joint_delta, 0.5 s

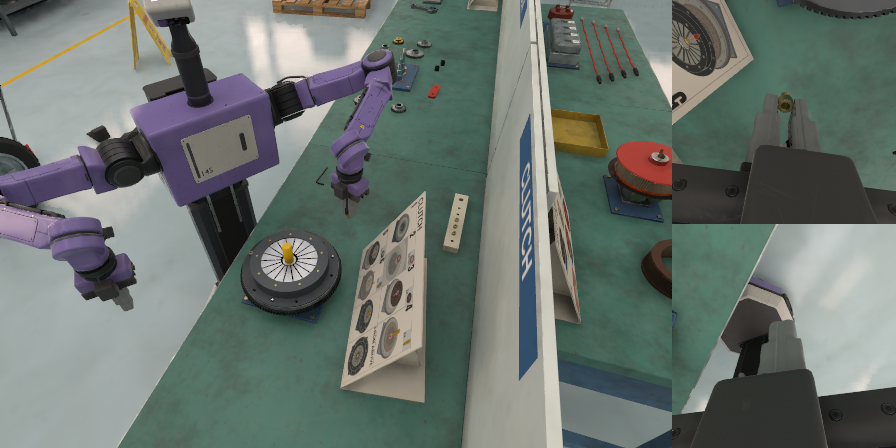R joints 169 80 23 120 -36 -118 85, 400 -369 211, -1 1 -100, -20 -98 0, 0. L joints 124 59 60 123 -47 -98 9, 420 220 153, 0 1 -100, -98 -20 0, 12. Torso joints 761. Base. Camera 1044 -258 927, -57 39 -73, 59 81 -2

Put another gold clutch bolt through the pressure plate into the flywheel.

R501499501500503499501500 L458352537480489581532488 T499 B500500500
